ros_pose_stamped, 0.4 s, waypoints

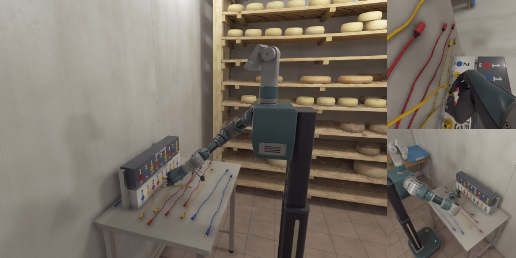R 570 -138 55, 62 -32 -72, 46 89 0, 2, tips 18 34 106, 19 58 108, 7 44 64, -10 43 58, -22 41 52. Base. Camera 121 1009 733, 24 -93 -27, -97 -25 -2
pose: {position: {x: 0.5701, y: -0.1381, z: 0.0550}, orientation: {x: 0.218, y: 0.901, z: -0.090, w: 0.364}}
gripper: {position: 0.0021}
thumb: {thumb_x: 0.0176, thumb_y: 0.0338, thumb_z: 0.1063}
index: {index_x: 0.0188, index_y: 0.0576, index_z: 0.1077}
middle: {middle_x: 0.0067, middle_y: 0.0443, middle_z: 0.0645}
ring: {ring_x: -0.0101, ring_y: 0.0426, ring_z: 0.0578}
little: {little_x: -0.0219, little_y: 0.0409, little_z: 0.0523}
base: {forward: 0.0000, left: 0.0000, turn_left: 0.000}

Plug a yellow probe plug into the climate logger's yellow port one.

pose: {position: {x: 0.5844, y: -0.0535, z: 0.0483}, orientation: {x: 0.104, y: 0.923, z: -0.044, w: 0.369}}
gripper: {position: 0.0000}
thumb: {thumb_x: 0.0178, thumb_y: 0.0369, thumb_z: 0.1052}
index: {index_x: 0.0193, index_y: 0.0545, index_z: 0.1059}
middle: {middle_x: 0.0068, middle_y: 0.0443, middle_z: 0.0655}
ring: {ring_x: -0.0098, ring_y: 0.0424, ring_z: 0.0569}
little: {little_x: -0.0216, little_y: 0.0409, little_z: 0.0523}
